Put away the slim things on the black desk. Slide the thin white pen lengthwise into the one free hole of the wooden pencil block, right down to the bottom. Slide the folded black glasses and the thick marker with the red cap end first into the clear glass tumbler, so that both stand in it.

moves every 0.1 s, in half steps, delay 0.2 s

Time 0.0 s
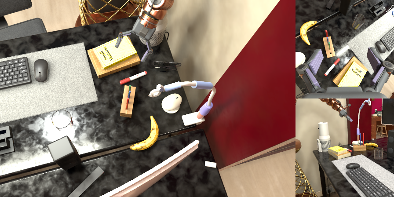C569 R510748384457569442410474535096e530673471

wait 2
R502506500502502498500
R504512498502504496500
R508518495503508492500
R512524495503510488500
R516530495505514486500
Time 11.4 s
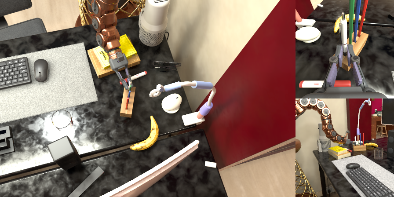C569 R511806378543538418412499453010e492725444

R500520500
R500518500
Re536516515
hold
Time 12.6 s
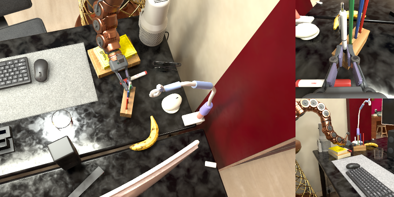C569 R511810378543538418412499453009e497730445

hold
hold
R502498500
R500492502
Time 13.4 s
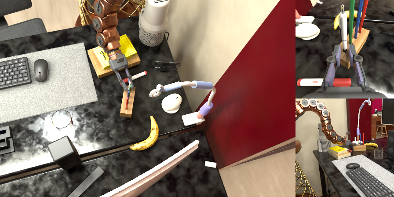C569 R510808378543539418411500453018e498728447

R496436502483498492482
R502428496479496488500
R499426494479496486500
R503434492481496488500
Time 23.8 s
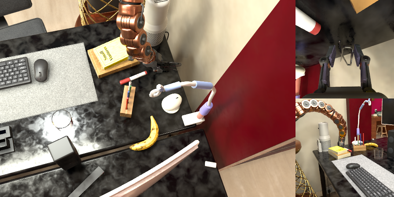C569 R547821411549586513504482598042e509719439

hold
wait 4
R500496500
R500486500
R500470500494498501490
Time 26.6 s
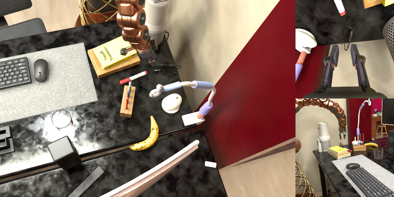C569 R538797405541591504488501599032e511699449

R514526497532516495500
R514530499530514495500
R514536501522510496500
R514544505514508497500
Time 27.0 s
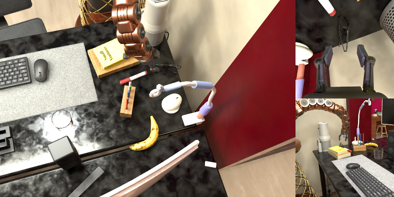C569 R541802405543588521498478597057e503709438

R516550504
R517552506
R515546507
R511538507
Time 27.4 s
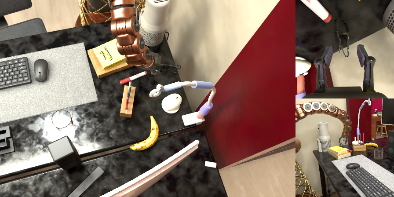C569 R544812406546585527502469595057e500719432

R509528505
R506518503500500500500
hold
hold
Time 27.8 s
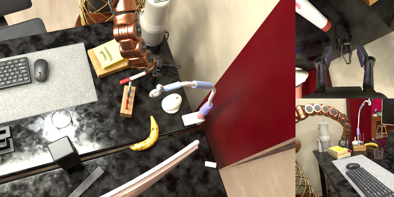C569 R546819407546585527502469595057e501725431

R500498500498500500460
R500500500500500500460
R500500500500500500460
R500502498500500500460
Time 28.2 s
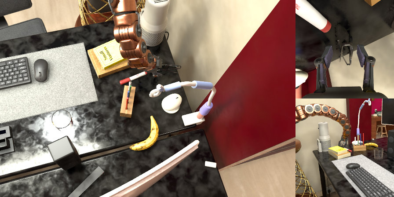C569 R547820408546585527502469595055e501726431

R500500500500500500460
R500500500500500500490
R500500500500500500490
R500500500500500500490
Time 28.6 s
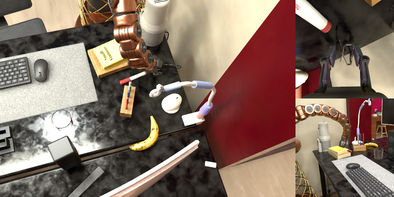C569 R547820407546585527502469595040e501726431

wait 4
R500494500
R500486500498500500500
R500472500494498501500
R500458500490496501500
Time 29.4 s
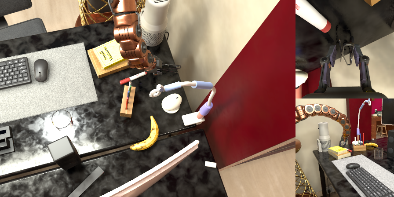C569 R547820407546585527502469595039e501726431

R498444500484490501500
R494436497476486502500
R487432495470484503500
R479432492468482505500e530436559
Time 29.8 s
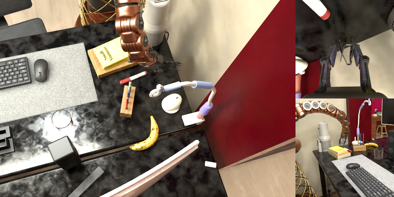C569 R546811407545587521499477597039e505717436

R469440489468482505500
R458448484469480507500
R446456481469480507500
R438462478467480509500
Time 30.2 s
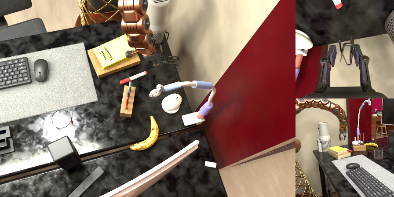C569 R542798405541591505488500599039e511703448

R433470476467480511500
R431474474467480513500
R431478474469480513500
R429480472469482513500
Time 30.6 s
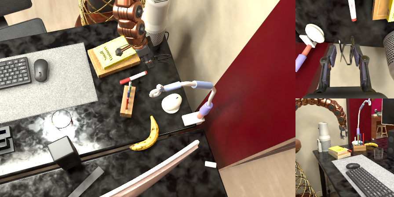C569 R530789400537592489474522594039e511695455

R425480471469482515500
R427480469469480515500
R429482467469480517500
R428484463469482517500
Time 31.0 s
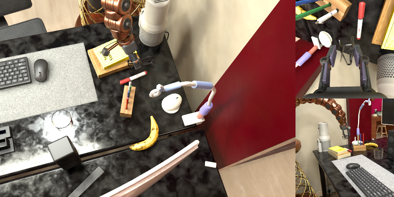C569 R515784394532591473459539582039e508692458

R430484460470482519500
R430484460472482519500
R430484456472482521500
R431484454472482521500
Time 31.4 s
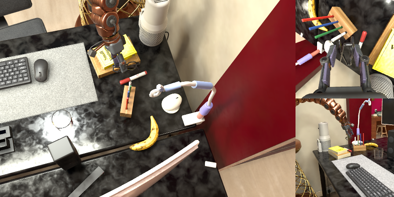C569 R500780387526587458443550565039e501690458

R433484454472482523500
R433482452472482523500
R433482448472482525500
R435482446472484525500
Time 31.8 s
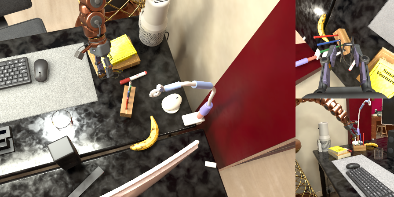C569 R485777377521580444428551547039e493690456

R435482446472484525500
R435482446472484527500
R434484444474486527500
R436486442475486528500
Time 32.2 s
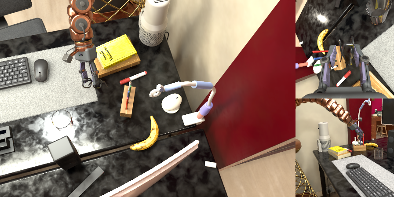C569 R472773366515572432415544528039e484692453

R436488440475486528500
R436490440475486528500
R444500439477486528500
R450512442477488530500e442558483
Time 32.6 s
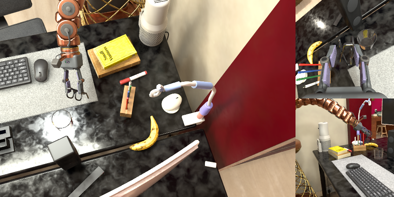C569 R458770354509562422405529512039e473698450

R461520449479490528500e448562485
R474526458480492524500e457566490
R483520469486494517500
R492518481491496511500
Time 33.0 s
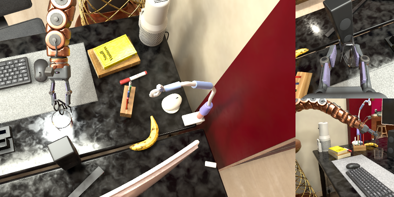C569 R448772343505552414400509500039e461709446

R495506490
hold
hold
hold
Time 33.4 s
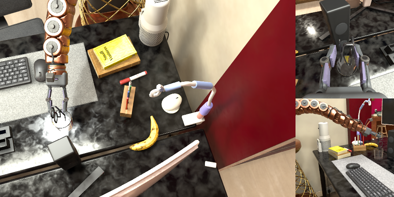C569 R445775338503546411400500497039e456717445

R502510502
R502520502e498516504
R502534502e494526501
R502542502e488534499
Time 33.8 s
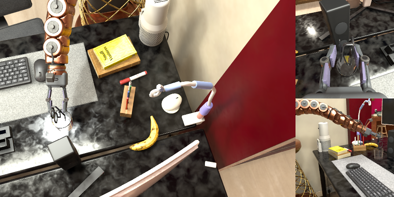C569 R445776338503546411400500497039e456718445

R502548502e482542500
R502550500e482544502
R502552500e480548504
R498548500e478546504
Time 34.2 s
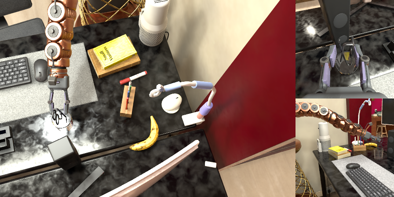C569 R445784339503546411400500497039e453724445

R498542502e478542502
R500534502e486532503
R500520502498500500500e494520501
R502512500
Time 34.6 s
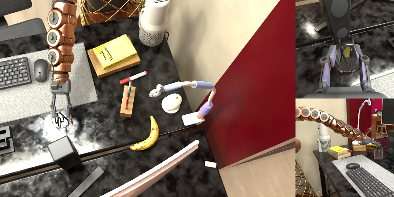C569 R446795338503546411400500497039e449734445

R502504500
hold
hold
R500500500
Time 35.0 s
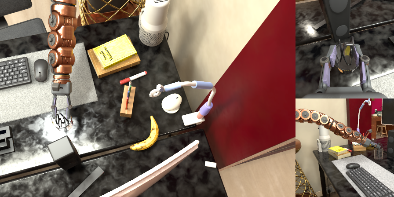C569 R445798339502545411400500497039e448737446

hold
hold
hold
R500500500500500500517
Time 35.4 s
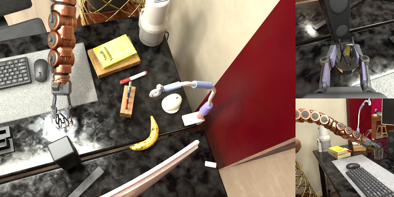C569 R445798339503545411400500497039e448737446

hold
hold
hold
hold
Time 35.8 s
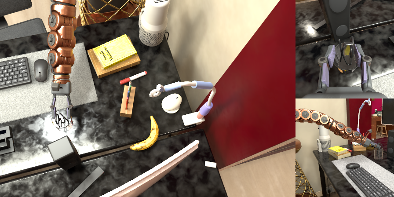C569 R445798339503545411400500497049e448737446

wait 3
R503498506
R503496512e518482504
R500488524502500500500e532460501
R497482534e548444500
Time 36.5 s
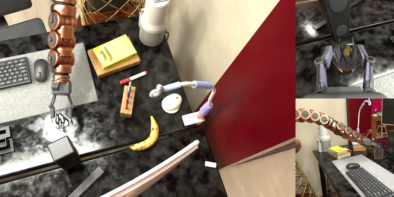C569 R446797339503545411400500497056e448737446

R500472544506504497500e564434500
R506470546508508495500e574434501
R515468549511510493500
R531468555517514490500
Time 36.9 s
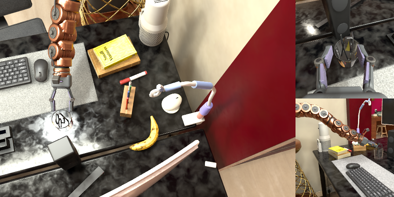C569 R446795345503546411400501497056e458727447

R548470560521518488497
R566478556521520488500
R575490551521522488494
R585498550523524488500
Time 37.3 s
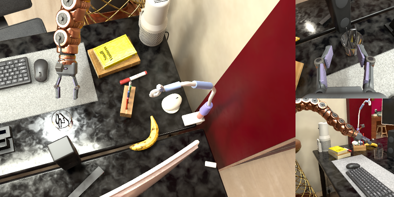C569 R452787358499554416401508507055e477713449

R593504552525526488495
R593504550523526490500e592462521
R587504546521524492500e578464521
R578502541517524492496e551456511
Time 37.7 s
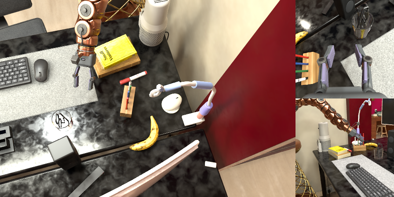C569 R468786368492566425404515524046e496702452

R570506538515522493500
R559506533514518495500
R561506532514518497497
R574506539516522497500e516468499
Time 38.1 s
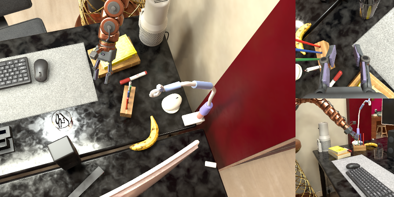C569 R485786377485575435410517540041e509695456

R589508548518528494500
R599508553520530494500
R599508553518532496500
R597512553518532498500
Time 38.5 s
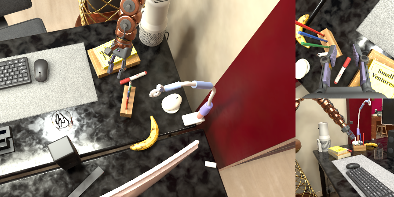C569 R499787385479581445418516555038e513688456

R595518553518532498497
R585530546516534500497
R570546540514534503497
R549558528512530503500
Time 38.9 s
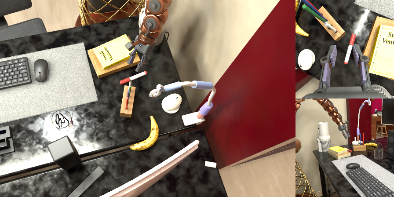C569 R519789395471587461433510573038e526688457

R528558517510526501500
R509550509508518501500
R500532500504510502500
R494518501502506502500
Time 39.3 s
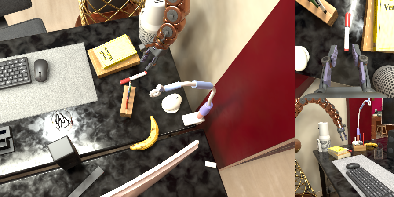C569 R530800402463590477450502587035e538698452

hold
hold
hold
R500500500
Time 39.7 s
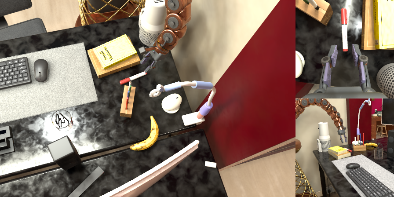C569 R530804402460590481455500590035e540702450

R500504500
R496514498500498500500
R492528497
R487542495
R486550495500498500500
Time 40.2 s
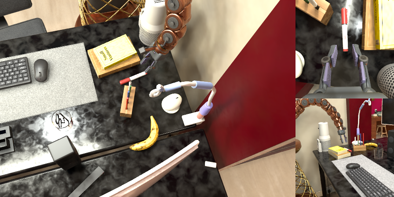C569 R530805402461590480455500589035e540703449

R486554495
R489550495
R491540495
R494526497
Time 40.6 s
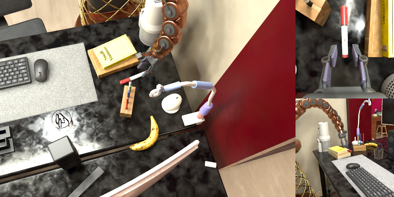C569 R527814401460590480454499589035e540710446

R496516498
R498508498
hold
R498500500500500498465
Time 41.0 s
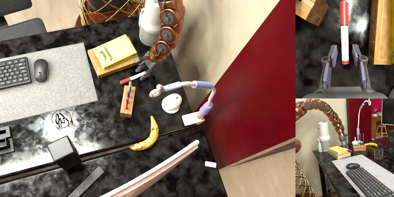C569 R526822400461590480454499589035e540715444

hold
hold
hold
hold
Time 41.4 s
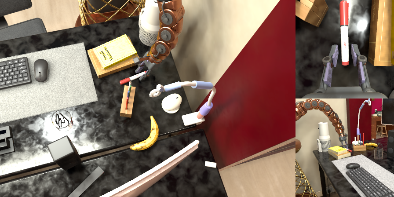C569 R525822400461590480454500589028e539715444

hold
hold
hold
hold
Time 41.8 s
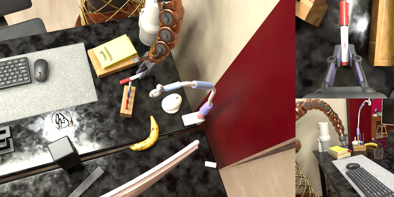C569 R525822400461590480454500589016e539715444

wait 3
R500494500
R500486500
R500474500496504498500
R500462500492508499500
R500450498487514495500
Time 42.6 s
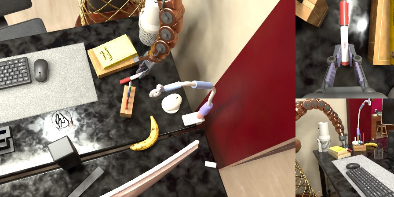C569 R525820400462590480454500589016e539714444

R498444496483520492500
R493440495479524490500
R491438493475526490500
R485444491475528488500
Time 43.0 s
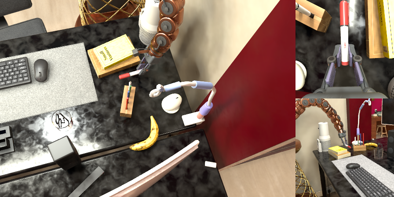C569 R525810399463589474465512593016e538706448

R477450488477528486500
R468452481477526486500
R464458475477526486500
R457466474476526484500
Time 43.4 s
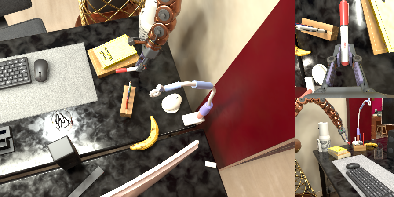C569 R521798397465587465485532594016e535696454

R453470474474526484500
R451474472474524484500
R449478473476524484500
R447480471476524482500
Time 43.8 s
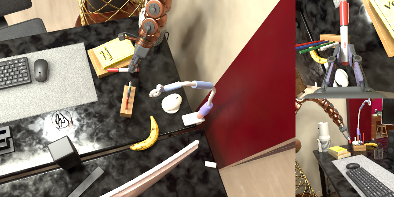C569 R513791391468584456507548587016e530692457

R449482471476524480500
R449482469476524480500
R447482469476524480500
R447482471476524480500
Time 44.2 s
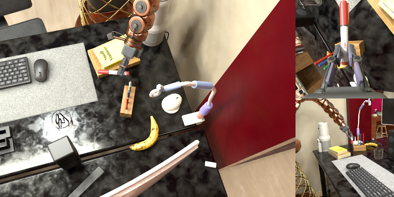C569 R502787385470580448529559575016e524691457

R447482471476522478500
R447482471476522478500
R445482471476522478500
R447482471476522476500
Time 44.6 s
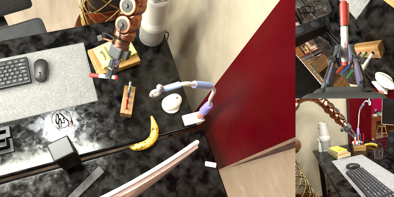C569 R492784379472576441548564560016e518692457

R447482471478520476500
R447482473478520476500
R447482471477520474500
R447484471477520474500
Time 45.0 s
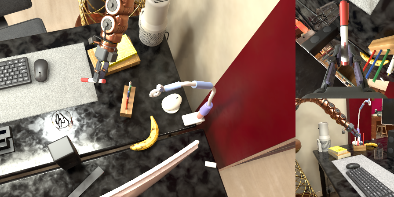C569 R480780372475570433569561539016e511693456

R447484471477518474500
R449482471477518474500
R447482471477518472500
R449484469477516472500
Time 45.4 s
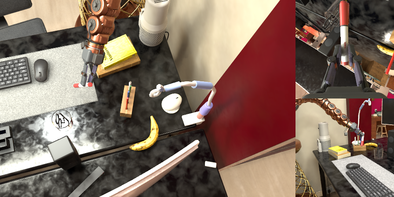C569 R470777367478564427582553521016e502695453

R449484467479516472500
R450486464479516472500
R452490462479516470500
R456500462479514470500
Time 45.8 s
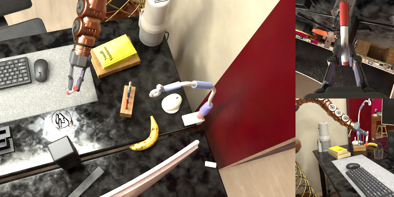C569 R459773360480557420593537503016e490696450

R462508459479514470500
R472512460481512474500
R481514466484510477500
R488512475488506483500
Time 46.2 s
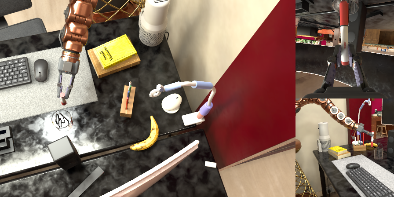C569 R449773350483548414598512487016e477699445

R495508484493504489500
R499506492
R500504498
hold
